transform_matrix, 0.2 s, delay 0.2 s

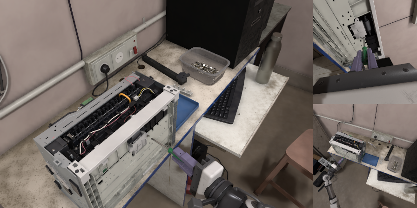R 740 148 946, 98 -21 -3, 1 -12 99, 15. Camera 543 493 1521, 44 -57 -70, -80 -60 -1
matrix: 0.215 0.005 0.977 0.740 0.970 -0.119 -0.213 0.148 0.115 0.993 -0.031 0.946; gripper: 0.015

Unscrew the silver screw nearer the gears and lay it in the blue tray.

matrix: 0.214 0.004 0.977 0.748 0.971 -0.113 -0.213 0.148 0.110 0.994 -0.028 0.946; gripper: 0.000
